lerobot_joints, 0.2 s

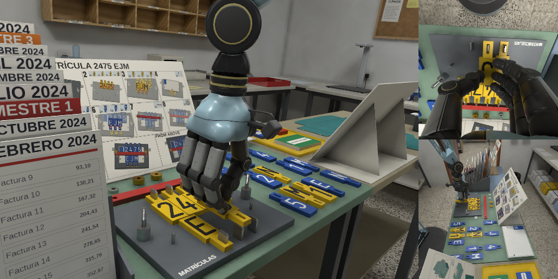R joints -10 38 17 124 -30 22 -51, 538 219 81, 0 0 -100, -24 97 -1, 12, tips 0 -19 176, 30 16 178, 0 16 179, -30 16 179. Torso joints 624. Base. Camera 97 511 335, 82 -49 -29, -49 -87 9
{"j1.pos": -10.0, "j2.pos": 38.0, "j3.pos": 17.3, "j4.pos": 124.1, "j5.pos": -30.4, "j6.pos": 21.9, "j7.pos": -51.5, "grip.pos": 8, "thumb_x.pos": 0.0, "thumb_y.pos": -18.9, "thumb_z.pos": 176.4, "index_x.pos": 30.3, "index_y.pos": 16.5, "index_z.pos": 178.5, "middle_x.pos": 0.0, "middle_y.pos": 16.2, "middle_z.pos": 178.8, "ring_x.pos": -30.3, "ring_y.pos": 16.1, "ring_z.pos": 178.9, "t1.pos": 624.1, "forward.pos": 0.0, "left.pos": 0.0, "turn_left.pos": 0.0}

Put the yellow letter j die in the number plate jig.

{"j1.pos": -11.0, "j2.pos": 38.6, "j3.pos": 16.3, "j4.pos": 124.1, "j5.pos": -30.9, "j6.pos": 20.9, "j7.pos": -50.5, "grip.pos": 0, "thumb_x.pos": 0.0, "thumb_y.pos": 13.1, "thumb_z.pos": 159.5, "index_x.pos": 30.3, "index_y.pos": -1.4, "index_z.pos": 170.5, "middle_x.pos": 0.0, "middle_y.pos": -1.6, "middle_z.pos": 170.9, "ring_x.pos": -30.3, "ring_y.pos": -3.8, "ring_z.pos": 170.7, "t1.pos": 624.1, "forward.pos": 0.0, "left.pos": 0.0, "turn_left.pos": 0.0}
